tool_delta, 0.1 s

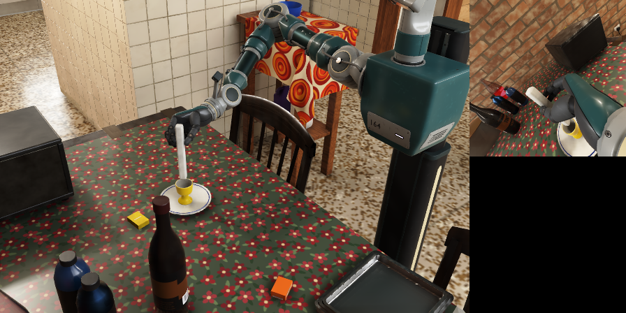R -145 656 1100, -8 28 -96, -100 1 9, 14, tips 15 32 124, 24 62 125, 6 62 125, -10 43 56, -22 42 51. Camera 856, 0 54 84, 100 0 0

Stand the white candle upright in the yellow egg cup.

R497500502500500500486t503527489i498486495m500487494r500500500l501499500
